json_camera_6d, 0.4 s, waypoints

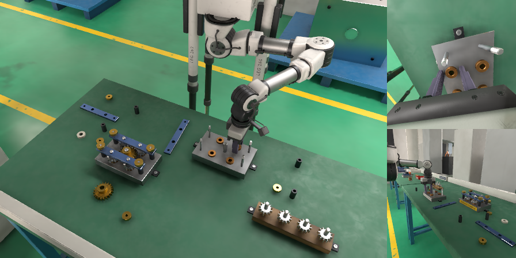R 157 59 1104, 1 69 72, -46 64 -61, 37. Base. Camera 887, -1 -69 -73
{"arm": {"position": [0.157, 0.059, 1.104], "rotation": [0.886, 0.331, -0.324, -0.463, 0.644, -0.609], "gripper": 0.037}, "base": [0.000, 0.000, 0.000]}

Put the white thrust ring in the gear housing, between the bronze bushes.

{"arm": {"position": [0.150, 0.025, 1.069], "rotation": [0.886, 0.331, -0.324, -0.463, 0.644, -0.609], "gripper": 0.037}, "base": [0.000, 0.000, 0.000]}
